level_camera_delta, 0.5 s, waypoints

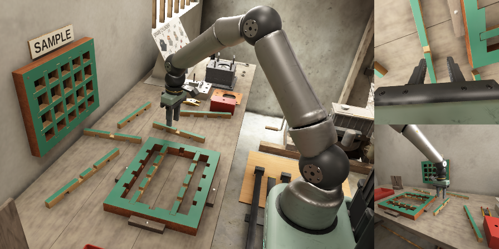R -11 616 1008, 0 100 -1, -49 -1 -87, 40. Camera 690, 4 53 85, 100 -7 0

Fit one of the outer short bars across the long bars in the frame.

R497511526500491500500
